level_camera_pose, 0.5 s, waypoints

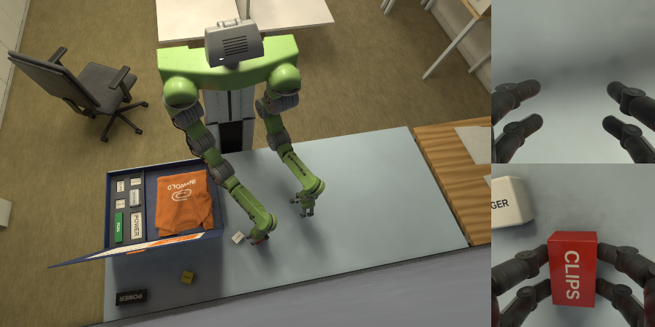R 91 1417 240, -11 99 -9, 79 14 60, 35, tips 18 -25 146, 18 26 146, -18 26 146, -18 -25 146. L 325 1328 373, 2 99 -11, -18 11 98, 58, tips 18 37 146, 18 -37 147, -18 -37 147, -18 37 146. Base. Camera 1459, 2 91 42, 100 -2 0
R523854310489599491579514560035t500500500i500500500m500500500r500500500 L581832343502599489482511598058t500500500i500500500m500500500r500500500 B500500500

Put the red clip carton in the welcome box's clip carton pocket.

R517839320487599491584515552020t500511497i500483495m500483495r500517495
